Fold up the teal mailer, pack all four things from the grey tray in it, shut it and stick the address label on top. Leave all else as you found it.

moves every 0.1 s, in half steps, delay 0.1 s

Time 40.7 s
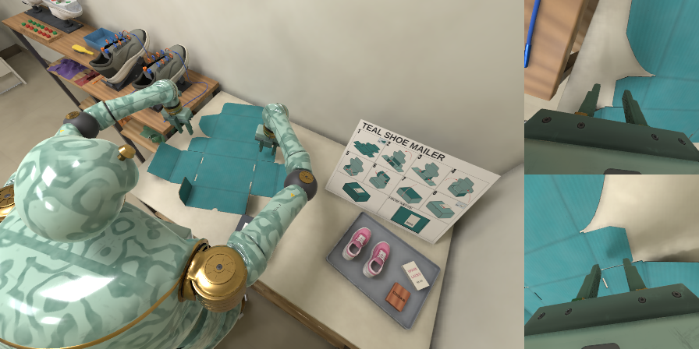C558 R508701397490599502596511474041e527643326 L419700425510599497596490473040e358642380

hold
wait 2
R499496498
L501498497
hold
hold
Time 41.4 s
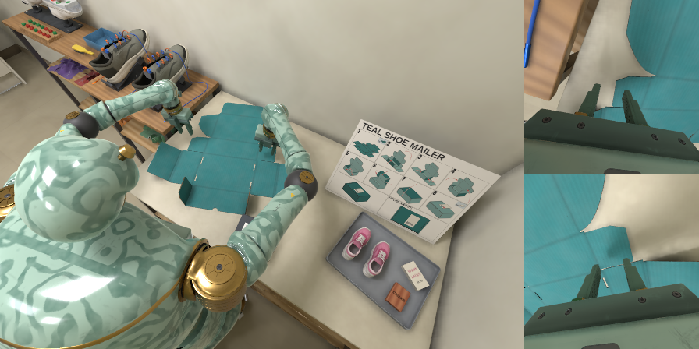C558 R508700397490599502596510474041e527643325 L419700425510599497596490473040e358642380

hold
R529512508500488500500 L519512467500488500500
R552526514500478500500 L536526441500478500500
R540538510500484500500 L531536452500484500500
R512540504 L516536480
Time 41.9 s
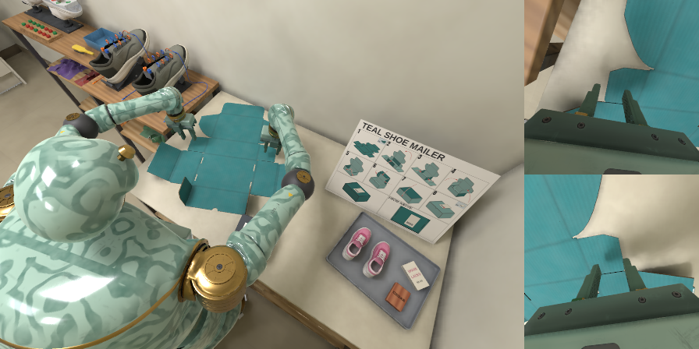C558 R515705399489599501598511483041e525645327 L425705417510600498598490482040e358644379

R494536502 L504534495
R493528500 L503530498
R490518499 L511516498
R484512501500498500500 L517508496
R482508502 L517504496
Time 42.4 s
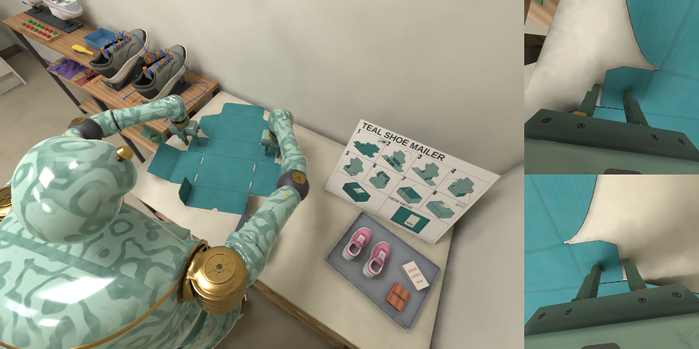C558 R514710400491600502598509484043e522647328 L426710416509600499598491483042e360647379

R484502501 L514498496498500497500
R487494501 L508490497
R488484500 L506480498
R484464501 L512464497
R478450502 L520450494
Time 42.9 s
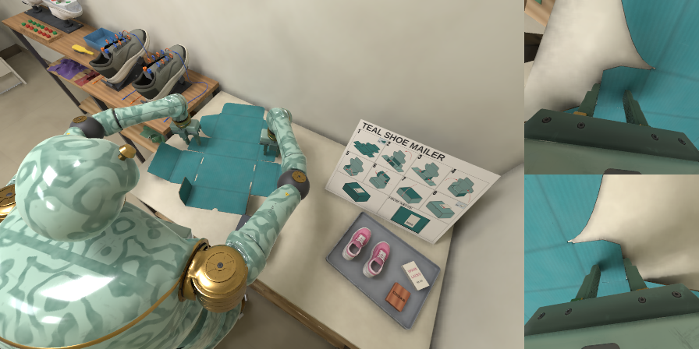C558 R513707400491600501598509484043e523646328 L427706416509600498598491483042e361645379

R465444505 L533444493
R453444508502500506492 L546444490500500496493
R438452511501500513500 L559450488498500489500
R425464512503498519487 L571462485497502481486
R419484514505498530500 L579482486494502468500
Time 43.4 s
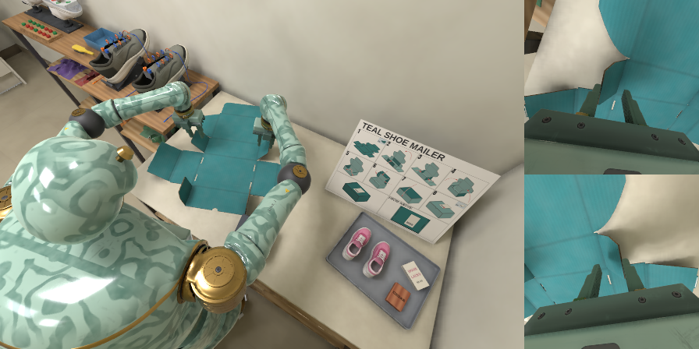C558 R505693401488599502598512483028e523641329 L435692415512599498598488483028e365639380

R418506512506500539493 L580504484491500463494
R424528511505500542500 L574526486491500460500
R434546509503500538500 L564544488492500462500
R449560506504500533500 L547560492494500468500
R463554505504500526500 L536554494496500474500
